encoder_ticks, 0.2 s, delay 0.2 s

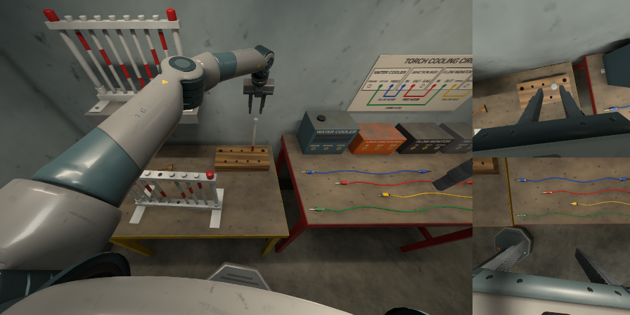R joints 6 101 4 117 105 -94 27, 411 -538 480, 0 0 -100, 0 -100 0, 128. L joints 95 -1 -105 39 -85 75 -134, 840 18 368, 22 2 -98, 10 -99 0, 42. Torso joints 826. Base. Camera 133 8 827, 64 10 -76, 15 -99 0
2120,3201,2093,3377,3238,979,2356,128,3126,2037,858,2492,1086,2906,525,42,826,0,0,2048

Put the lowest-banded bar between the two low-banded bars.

2120,3201,2093,3377,3239,979,2356,128,3102,2007,851,2437,1071,2882,505,42,826,0,0,2048
